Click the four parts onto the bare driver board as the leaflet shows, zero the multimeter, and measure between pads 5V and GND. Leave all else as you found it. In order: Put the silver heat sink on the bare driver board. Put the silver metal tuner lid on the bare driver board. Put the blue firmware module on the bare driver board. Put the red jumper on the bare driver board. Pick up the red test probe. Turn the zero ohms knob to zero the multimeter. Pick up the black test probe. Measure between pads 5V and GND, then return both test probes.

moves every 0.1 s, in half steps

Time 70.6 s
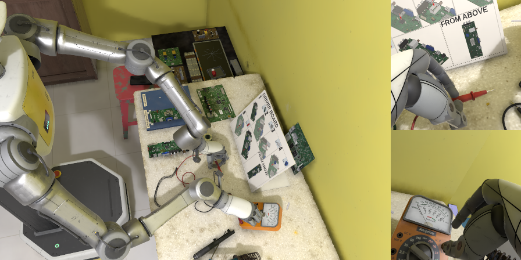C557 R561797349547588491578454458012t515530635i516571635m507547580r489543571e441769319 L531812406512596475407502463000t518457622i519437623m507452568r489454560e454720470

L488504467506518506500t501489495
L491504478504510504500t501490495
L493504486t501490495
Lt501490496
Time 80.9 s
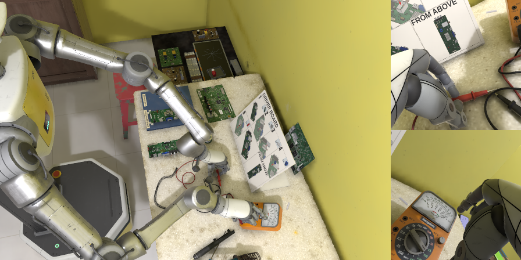C557 R557796349544589491588455484062t510497634i517605636m507547580r489543571e440764306 L532818401507598480403501475000t518457622i520437624m507452568r489454560e453725461

R463508524516514501500t501509500i499490500 L476466537504506500500
R455510528518518501500t502509498i500490497 L463468560506508502500
R455510528518520501500t502509494i500490493 L452470576508510502500
R455512528518520501500t502509491i500490490e479528529 L448474585510512502500
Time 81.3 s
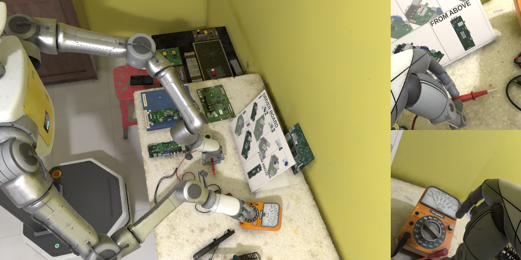C557 R548798354542591498586460468042t512510632i517590632m507547580r489543571e434771311 L525812413506598484402503481000t518457622i520437624m507452568r489454560e455716478

R453512528518520501500t502509490i500491491 L446474587510514504500
R453512528520520503500t502509493i500491495 L444476587510514504500
R453512528520522503500t502509497i501491498 L444476587510512504500
R453512528518522501500t501507499i501495500 L446478587510512504500
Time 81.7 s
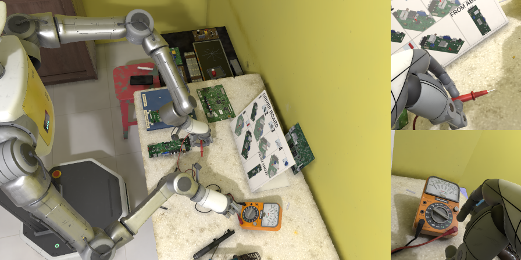C557 R538801360540591505580468449024t515522622i517578623m507547580r489543571e428777317 L513806431504599491401504490000t518457622i520437624m507452568r489454560e452706497

R455512528518520501500t501505500i501495500 L446478587510512504500
R455514528520520503500t501504500i501495500e476524533 L448478585510512504500
R455512528520520503500t501504500i500496500 L454478576510512504500
R457516526518520501500t501504500 L463484558508508502500
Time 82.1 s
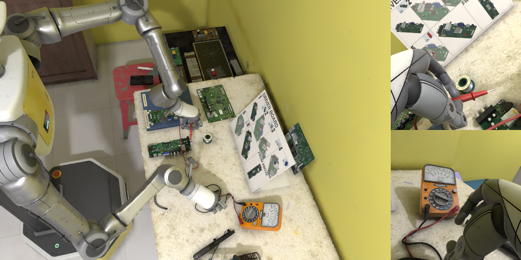C557 R529804366540591513571478433015t516528622i518571624m507547580r489543571e421783324 L502802449503600497400503499000t518457622i520437624m507452568r489454560e446697512

R461518524520520501500t500501500i500498500 L476490537504504502500
R461520522520522503500t500504499i501495498m500500497r500501497 L489494517502502502500
R463520522520522503500t500501500i500499500m499500500r500501500
R465520522518520501500i500502500m500500501r500500501
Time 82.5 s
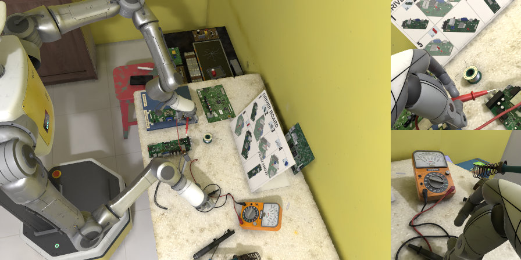C557 R520809371542589520559491420010t517531622i518568623m507547578r489544570e413788333 L499801454502600499400502501000t518457622i520437624m507452568r489454560e444695516

R467518520516516501500m500500502
R475512513512512501500
R484506509508508502500
R492502504504504500500
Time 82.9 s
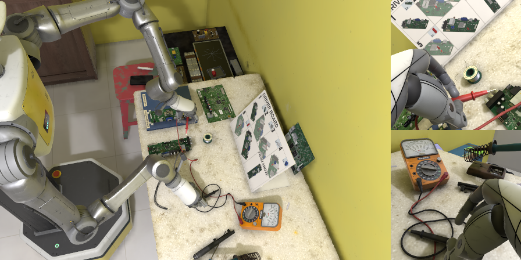C557 R515812375543587525551499414012t516531622i518571623m507547580r489544571e408790339 L499801454502600499400502501000t518457622i520437624m507452568r489454560e444695516

R496500500502502500500
hold
R498498500
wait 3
R500500498
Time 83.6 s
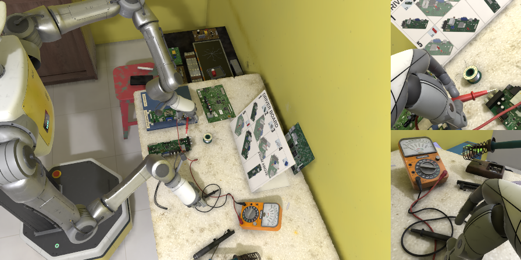C557 R515812375543587525551500414012t516531622i518571623m507547580r489544571e407790339 L499801454502600499400502501000t518457622i520437624m507452568r489454560e444695516

Re508496494 L498500500
hold
hold
hold
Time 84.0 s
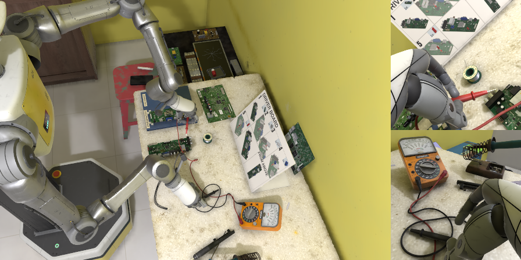C557 R515812375543587525551500414012t516531622i518571623m507547580r489544571e408790338 L499801454502600499400502501000t518457622i520437624m507452568r489454560e444695516

R502502502500498500500
R508510506
R516520507500498498500
R518528507500496498500
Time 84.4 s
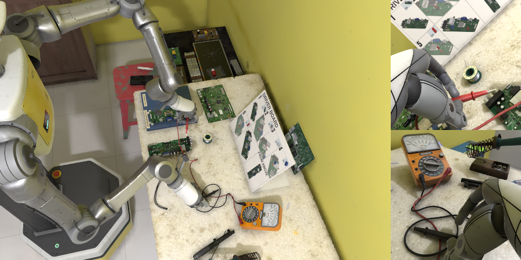C557 R517816376543587526552500415012t516531622i518571623m507547580r489544571e409790339 L499801454502600499400502501000t518457622i520437624m507452568r489454560e444695516

R514528505500496500500
R508524504
R502518502
R500510500
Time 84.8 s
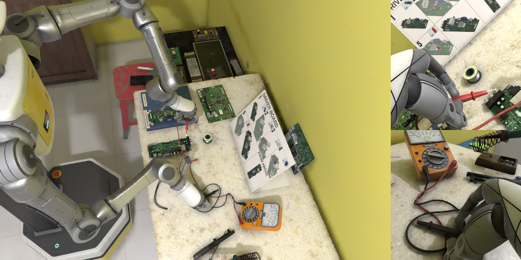C557 R519821377542587526553500415012t516531622i518571623m507547580r489544571e410790339 L499801454502600499400502501000t518457622i520437624m507452568r489454560e444695516

R498504500
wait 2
Rt500501501i500499501 L498498498
Rt501504501i500496501
Ri500495500
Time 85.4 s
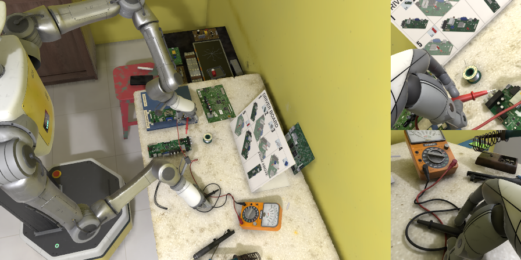C557 R519821377542587527553500415010t517532622i518570624m507547580r489544571e410790339 L499801454502600499400502501000t518457622i520437624m507452568r489454560e444695516

Rt501505500i500494500 L498498500
Rt500501500i500494500
Ri501495500
Ri501494500
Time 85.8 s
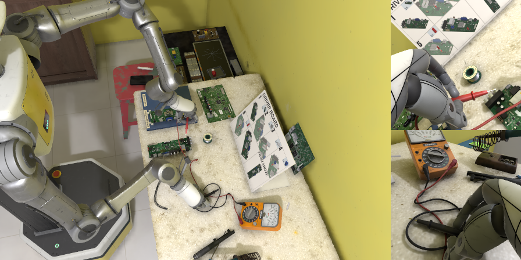C557 R519821377542587527553500415005t517533623i519563624m507547580r489544571e410790339 L499801454502600499400502501000t518457622i520437624m507452568r489454560e444695516

Ri501494500
R500500498i500494500
Ri500494499
Ri500497499
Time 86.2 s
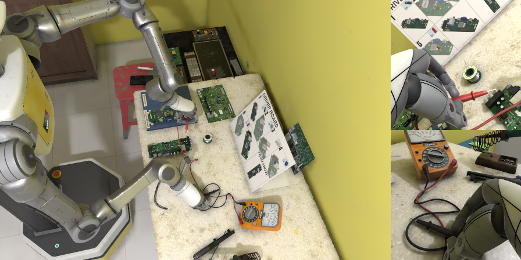C557 R519821377542587527553500415003t517533623i519557625m507547580r489544571e410790339 L499801454502600499400502501000t518457622i520437624m507452568r489454560e444695516

Rt501506498i501495497m500500499r500500499
Rt501511497i502491495m500500497r500500497
Rt501514496i502488493m500500496
Rt501513496r500500497
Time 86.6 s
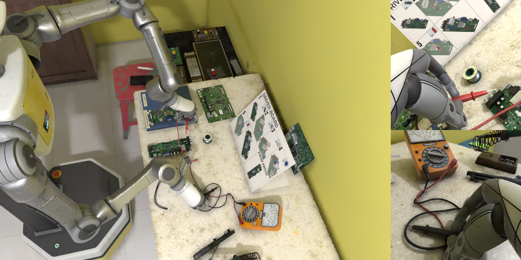C557 R519821377542587527553500415000t517535622i523555624m507547577r489544569e410790339 L499801454502600499400502501000t518457622i520437624m507452568r489454560e444695516

Rt501512496m500500497r500500497
Rt501512496i495491494m500500497r500500497
Rt501512497i494492495m500500497r500500497
Rt501512496m500500497r500501497
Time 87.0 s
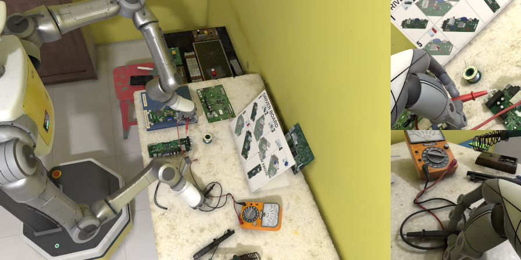C557 R519821377542587526553500415000t517536622i523555624m507547573r489544565e410790339 L499801454502600499400502501000t518457622i520437624m507452568r489454560e444695516

Rt501512496i499489493m500500497r500501497
Rt501512496m500500497r500501497
Rt501512496m500500497
R494498496t501512496m500501498r500501498
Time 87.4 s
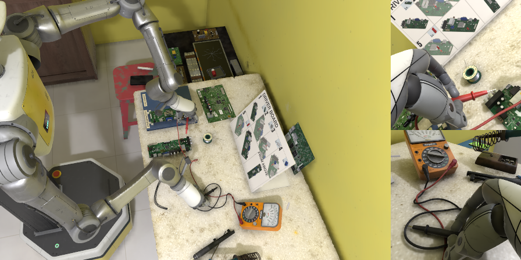C557 R519821377542587526553500415000t517535622i520555624m507547570r489545561e410790339 L499801454502600499400502501000t518457622i520437624m507452568r489454560e444695516

R490496494t501512496m500501498
R484492491498498502500t501512496m500501499r500502499
R483486489496498504500t501512496
R490482490492496510500t501512496e516496491
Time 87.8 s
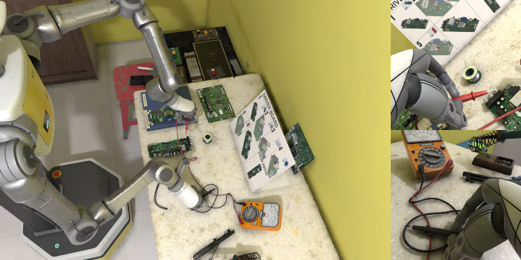C557 R517820375541588526554500416000t517535622i520555624m507548568r489547560e408790338 L499801454502600499400502501000t518457622i520437624m507452568r489454560e444695516

R496478496487494517500t501512496e536490496
R504476500481492523500t501512496
R508474502477490527500t501512496
R510474502477490527500t501512496
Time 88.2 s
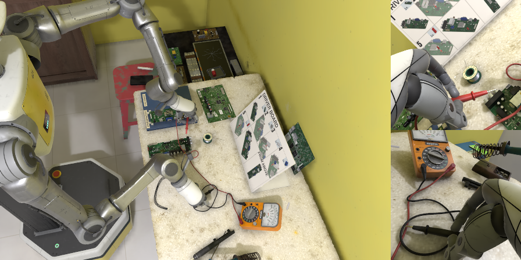C557 R516816374525596515559497419000t517536622i520555624m507548568r489547560e417787338 L499801454502600499400502501000t518457622i520437624m507452568r489454560e444695516

R510474502479490527500t501512496
R508474502479490527500t501512496
R508474502477490527500t501512496
R510474502477490529500t501512496 L492498506502502500500
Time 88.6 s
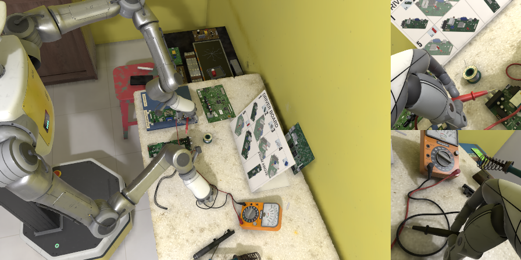C557 R518811374505600500565497424000t517536622i520555624m507548568r489547560e429783342 L499801454502600499400502501000t518457622i520437624m507452568r489454560e444695516

R510474504477490529500t501512496 L487498513502504500500
R506474506479490525500t501512496 L477498523504508498500
R500472510481488523500t501512496e547472514 L468498534506510498500
R487472523485482517500t501512496e531480513 L460498542506512500500
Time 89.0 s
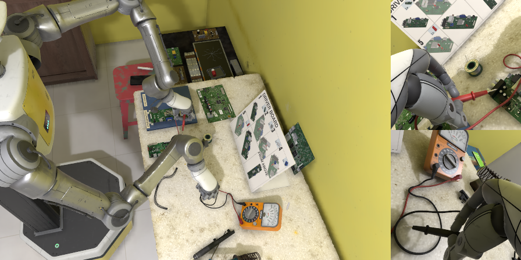C557 R519806374486598484572498431000t517536622i520555624m507548568r489547560e440777347 L495801459503600502400503507000t518457622i520437624m507452568r489454560e441694520

R474470537490476510500t501512496e505496520 L456498544506514500500
R461468554496470506500t501512496e482514533 L456500546508514500500t503490496
R451466562498466502500t501512496e470522535 L458500546508514498500
R449468565500464500500t501512496e469518531 L458498546508514498500
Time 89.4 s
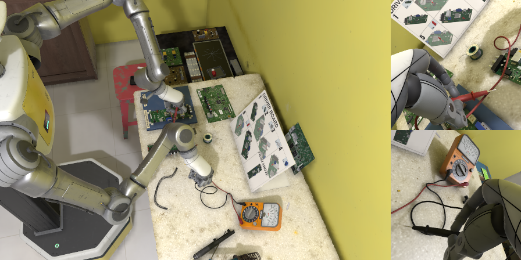C557 R511799385486596476586499448000t517536622i520555624m507548568r489547560e437779352 L486801469505600507402503518000t518457622i520437624m507452568r489454560e435691529

R449472565500464500500t501512496e473514525 L456498544508514500500
R453480564502466500500t501512496 L458500544508514500500
R457490566504466502500 L460502542506512500500
R461498566506464502500 L464506536506512500500
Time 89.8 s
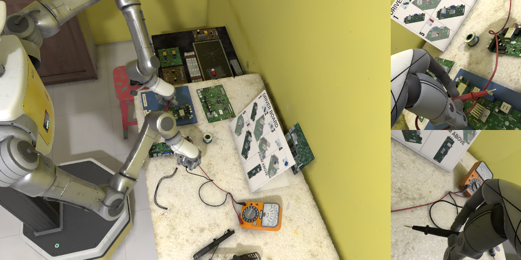C557 R501795399493596474596499473000t517536622i520555624m507548568r489547560e431782356 L477801479507599512404503528000t518457622i520437624m507452568r489454560e427688536

R463502566506464502500 L469510530506512500500
R465502566506466502500 L477514519504508500500t503490496e477514521
R465504566508466502500e492504506 L481516513502506500500t503490496e481524517
R463504566508466502500e492500504 L488512507502504500500t503490496e487520513
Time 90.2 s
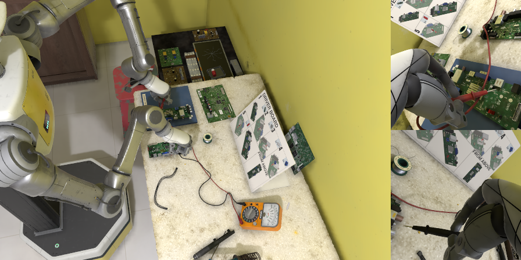C557 R493795414499597476600501500000t517536622i520555624m507548568r489547560e428783358 L471804484508599514406502535000t518457622i520437624m507452568r489454560e422690541

R463504566508464502500e492500506 L492508502502504500500t503490496e490516508
R463504566508464502500e494502506 Lt503490496e496510504
R463504566508464502500 Lt503490496
R465502566508464502500 Lt503490496
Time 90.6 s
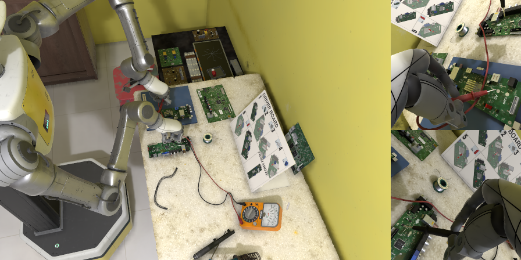C557 R485797429504598481596501527000t517536622i520555624m507548568r489547560e427784359 L470806485508599515407502536000t518457622i520437624m507452568r489454560e420693542

R465504564508466502500 Lt503490496
R465504566508466502500e514494501 Lt503490496
R465504566508464502500e540482490 Lt503490496
R469504562508466502500e555474483 Lt504490496
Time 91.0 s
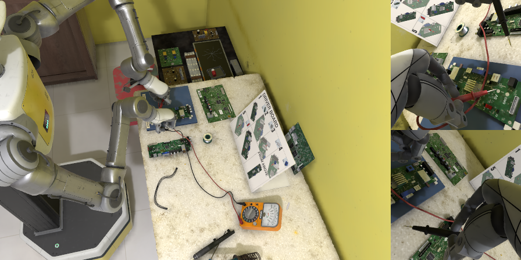C557 R477798444507599487586500551000t517536622i520555624m507548568r489547560e430782360 L470806485508599515407502536000t518457622i520437624m507452568r489454560e420693542

R475508555508470504500e544476492 Lt504490496
R486512545506474504500e524486501 Lt504490496
R496514536506478504500e514492503 Lt504490496
R502516532506482504500e512492503 Lt504490496
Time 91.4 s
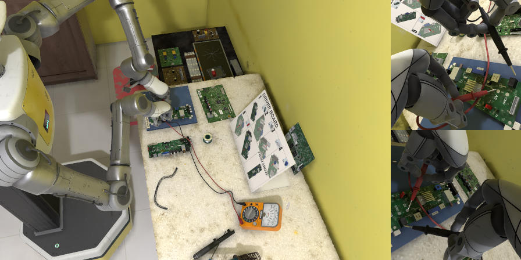C557 R474801455508599492574500568000t517536622i520555624m507548568r489547560e436778360 L470806485508599515407502536000t518457622i520437624m507452568r489454560e420693542

R505516526506486504500 Lt504490496
R505512516504490502500 Lt504490496
R504506508 Lt504490496
R502502504502498500500 Lt504490496
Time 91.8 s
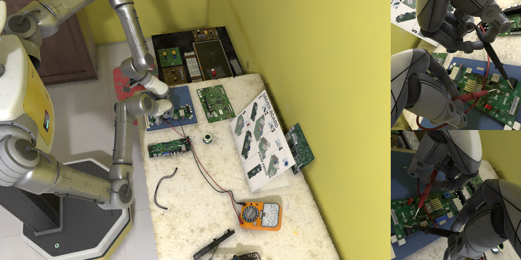C557 R474804460507600494568500573000t517536622i520555624m507548568r489547560e438777361 L470806485508599515407502536000t518457622i520437624m507452568r489454560e420693542

Lt504490496
Lt504490496
Lt504490496
Lt504490496
Lt504490496
R500498496 Lt504490496
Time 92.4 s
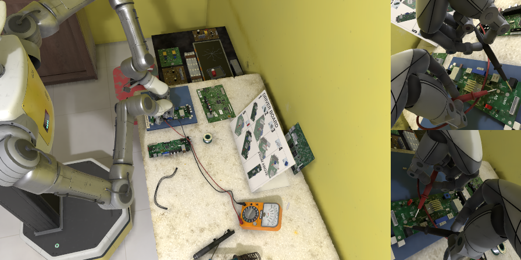C557 R475804460507600495568499573000t517536622i520555624m507548568r489547560e438777361 L470806485508599515407502536000t518457622i520437624m507452568r489454560e420693542

Lt504490496
Lt504490496
R498498498 Lt504490496
Lt504490496
Lt504490496
R500498500 L500498498t504490496
R500498502 L500500498t504490496
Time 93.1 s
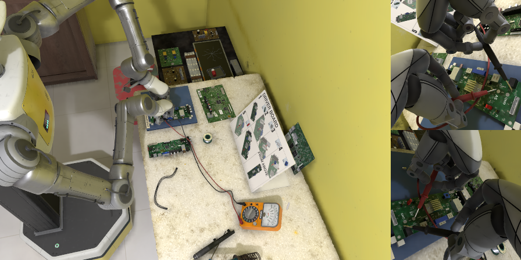C557 R475804460507600495568499573000t517536622i520555624m507548568r489547560e438777361 L471806485508599515407502536000t518457622i520437624m507452568r489454560e420693542

R502500504 L502502500t504490496e492514506
R504502508 L502504500t504490496e486524509
R504504508 L500508502t504490496e492520504
R504506504 L500508500t504490496e502510498
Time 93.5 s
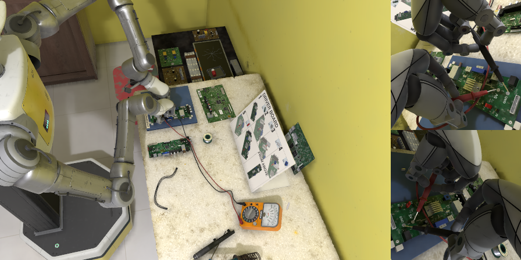C557 R476805462507600495568499573000t517536622i520555624m507548568r489547560e438777362 L471808485508599515407502536000t518457622i520437624m507452568r489454560e418696544

R502506502 L502506498500500498500t504490496e504506498
R500504500 L500506498t504490496
R500504498 L498506500t504490496
R500504496 L500502502t504490496
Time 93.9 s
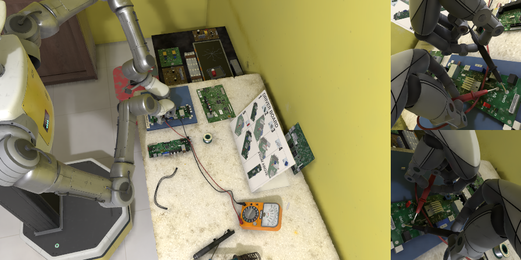C557 R476806462507600495568499573000t517536622i520555624m507548568r489547560e438777362 L471809485509599515407503536000t518457622i520437624m507452568r489454560e419697544

R500502496 L500502502t504490496
R500500496 L500500500t504490496
R500500498 Lt504490496
Lt504490496
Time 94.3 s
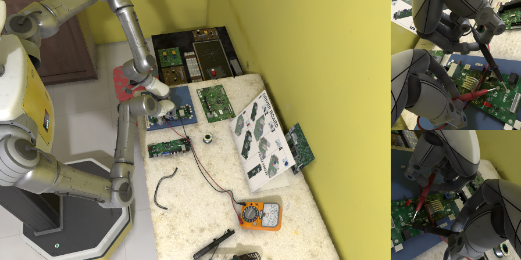C557 R477807462507600495568499573000t517536622i520555624m507548568r489547560e438777362 L472809486509599515407503536000t518457622i520437624m507452568r489454560e419698544

Lt504490496
Lt504490496
Lt504490496
Lt504490496
Lt504490496
L500500500t504490496e498508500
R500498496 Lt504490496e492510506
Lt504490496i501510495e492512504
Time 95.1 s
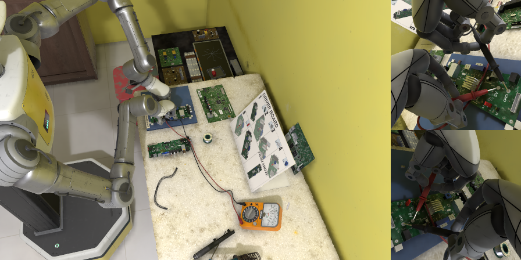C557 R477807462507600495568499573000t517536622i520555624m507548568r489547560e438777362 L472810486509598515407503536000t518457622i520437624m507452568r489454560e418699544

Lt505490496
R498500498 Lt504490496
Lt505489496
Lt505489496
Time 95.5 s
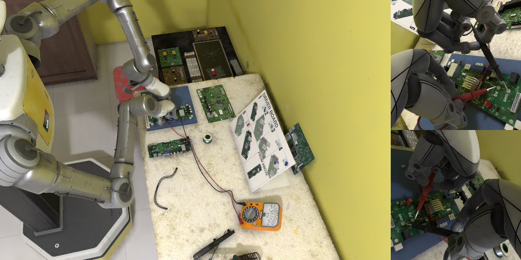C557 R477807462507600495568499573000t517536622i520555624m507548568r489547560e438777362 L472810486509598515407503536000t518457622i519437623m507452568r489454560e417699545

Lt505489496
Lt505489496
L498498498t505489495
Lt505489495
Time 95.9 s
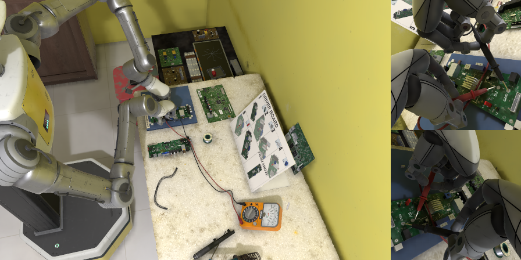C557 R477807462507600495568499573000t517536622i520555624m507548568r489547560e438777362 L472810486509599515407503536000t518457622i519437623m507452568r489454560e417699545

Lt505489495
L498496498t505490496
Lt505490496
L498494498t505490496
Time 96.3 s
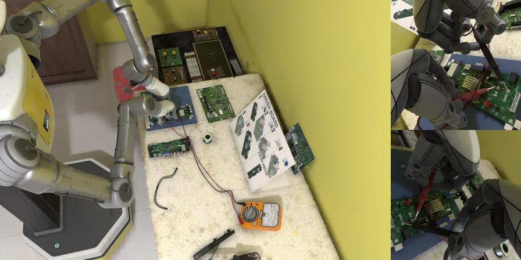C557 R477807462507600495568499573000t517536622i520555624m507548568r489547560e438777362 L472809486509599515407503536000t518457622i519437623m507452568r489454560e417699545

L496492500t505489496
L496492500t505489496
L496494500t504489496
Lt504489495
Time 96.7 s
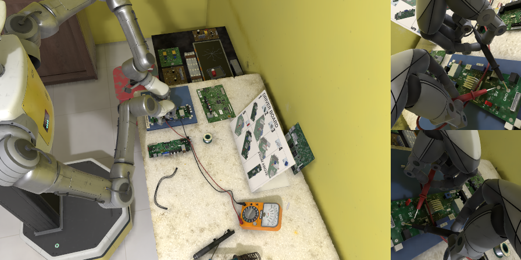C557 R477807462507600495568499573000t517536622i520555624m507548568r489547560e438777362 L471808486509598515407503536000t518457622i519437623m507452568r489454560e416698545

L498496498t504489495
Lt504489495
Lt504490496
Lt504490496
Lt504489496
Lt504489496
L498500496t504489496
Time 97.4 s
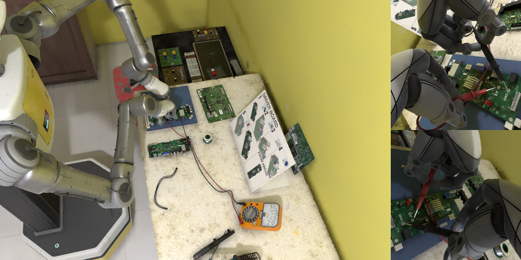C557 R477807462507600495568499573000t517536622i520555624m507548568r489547560e438777362 L471808486509598515407503536000t518457622i519437623m507452568r489454560e416698545

Lt504489495
L498500496t504489495
Lt504489495
L498502498t504490496
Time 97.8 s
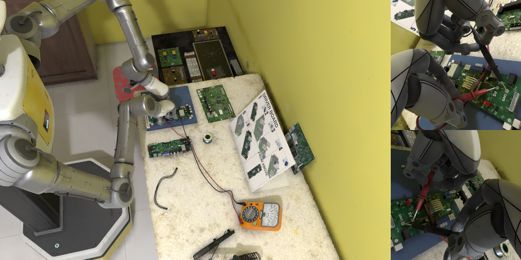C557 R477807462507600495568499573000t517536622i520555624m507548568r489547560e438777362 L471809486509598515407503536000t518457622i519437623m507452568r489454560e416699545

Lt504490496
L498502500t504489496
Lt504489496
Lt504489495
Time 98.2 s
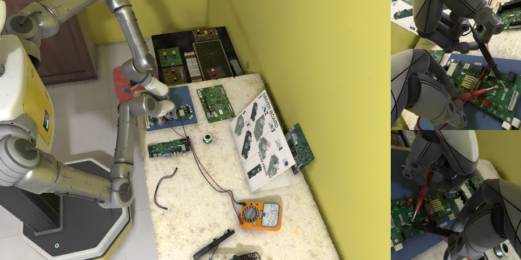C557 R477807462507600495568499573000t517536622i520555624m507548568r489547560e438777362 L471809486509599515407503536000t518457622i519437623m507452568r489454560e416699545

L500500500t504489495
Lt504489495
Lt504489496
Lt504489496
Lt504489496
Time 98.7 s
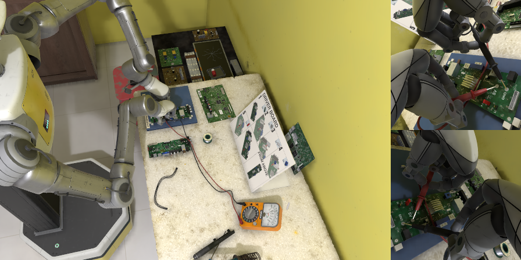C557 R477807462507600495568499573000t517536622i520555624m507548568r489547560e438777362 L471810486509599515407503536000t518457622i519437623m507452568r489454560e416699545

Lt504489495
Lt504489495
Lt504489495
Lt504489496
Lt504489496
R500500498 Lt504489496
Lt504489495
Lt504489495
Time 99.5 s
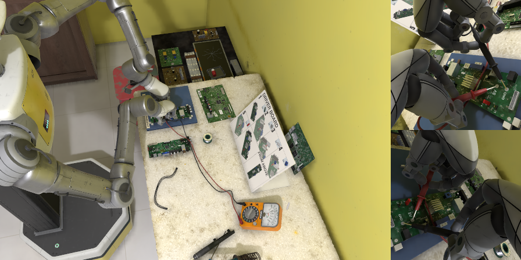C557 R477807462507600495568499573000t517536622i520555624m507548568r489547560e438777362 L471810486509599515407503536000t518457622i519437623m507452568r489454560e416699545

Lt504489495
Lt504489496
Lt504489496
Lt504489496
Lt504489495
Lt504489495
Lt504489495
R498492496 L498494500t504489496
R498484496 L498484498t504489496
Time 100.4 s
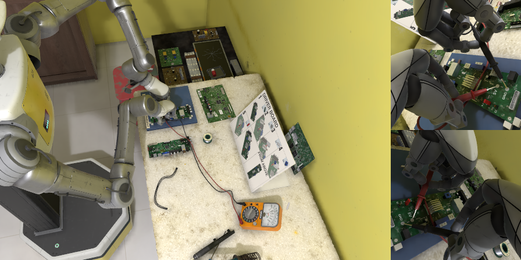C557 R477806461507600495568499573000t517536622i520555624m507548568r489547560e438777362 L471809486509599515407503536000t518457622i519437623m507452568r489454560e416699545

R502476490502504500500 L504474494500498500500t504489496
R507470482504508500500e513494487 L509470488498494500500t504489495
R514476465508516500500e522490467 L519474479494488498500t504489495
R522486449512526499500e508500456 L527484471492484496500
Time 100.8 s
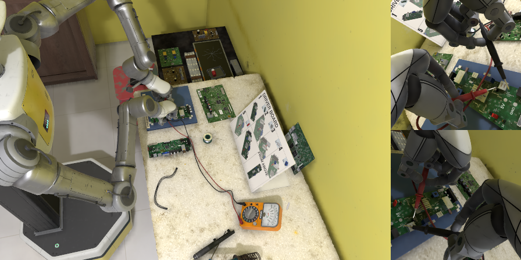C557 R479801456507600499574496567000t517536622i520555624m507548568r489547560e441776358 L474804483509599512405505530000t518457622i519437623m507452568r489454560e417697545

R525492441512530497500 L532492466492482496500
R527496437514532497500 L532494464492480496500
R527498437514534497500 L532494464492480496500
R527500437514534497500 L534496464490480496500
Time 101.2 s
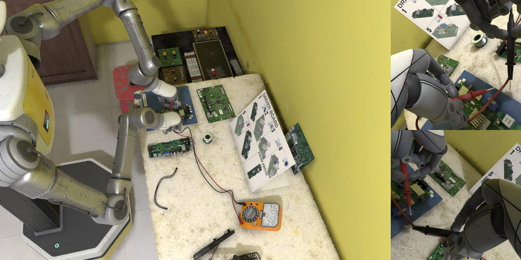C557 R486801443509599508588489545000t517536622i520555624m507548568r489547560e435780348 L482803476509599507401508515000t518457622i519437623m507452568r489454560e422701541

R525502437514532497500 L534496464490480496500
R525504439514532499500e469514469 L532496466492480496500
R523506441512534499500e469512477 L532498466492480496500
R521508443512534497500e467514484 L531500469492480496500
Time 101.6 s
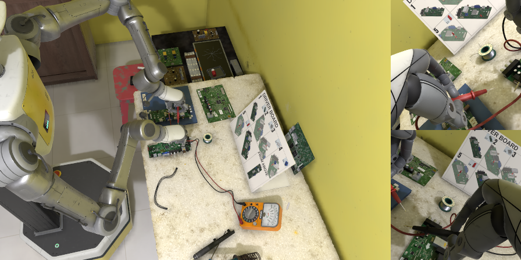C557 R492802431512598516597485521000t517536622i520555624m507548568r489547560e427783341 L490803469510599502401510499000t518457622i519437623m507452568r489454560e427707536

R519508445512534497500e465514488 L529502471492480496500
R521508445512534499500e468512492 L527504471492480496500
R521508447512534499500e468510494 L527504471492480496500
R519508447512534497500e470512495 L527504471492480496500
